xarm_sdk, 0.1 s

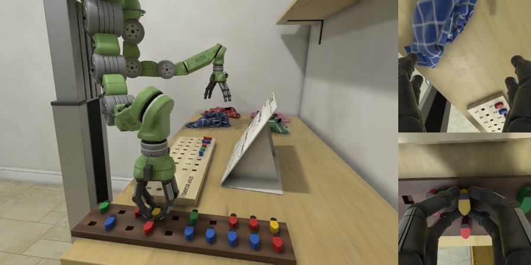R 311 -587 34, 0 0 -100, 98 -17 0, 9, tips 18 -13 147, 18 12 147, -18 11 147, -18 -12 147. L 520 311 189, 0 0 -100, 73 -68 0, 126, tips 18 74 147, 18 -74 147, -18 -74 147, -18 74 147. Base. Camera 406 -1120 379, 1 96 -27, 100 0 1
right.set_servo_cartesian([310.5, -587.4, 33.8, 180.0, -0.2, 80.0])
right.set_gripper_position(60)
right.move_thumb(18.2, -13.1, 146.8)
right.move_index(18.4, 11.9, 147.0)
right.move_middle(-18.4, 11.3, 147.2)
right.move_ring(-18.4, -11.7, 147.2)
left.set_servo_cartesian([519.6, 311.3, 188.7, 179.8, 0.0, 46.9])
left.set_gripper_position(850)
left.move_thumb(18.4, 74.0, 146.6)
left.move_index(18.4, -74.1, 146.5)
left.move_middle(-18.4, -74.1, 146.5)
left.move_ring(-18.4, 74.1, 146.5)
base.move(0.0, 0.0, 0.0)

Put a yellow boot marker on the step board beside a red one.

right.set_servo_cartesian([310.5, -587.6, 34.4, 180.0, -0.3, 80.0])
right.set_gripper_position(0)
right.move_thumb(18.3, -2.3, 142.8)
right.move_index(18.4, -0.4, 142.1)
right.move_middle(-18.4, 0.2, 142.1)
right.move_ring(-18.4, -0.6, 142.1)
left.set_servo_cartesian([519.7, 310.9, 188.8, 179.8, 0.0, 46.9])
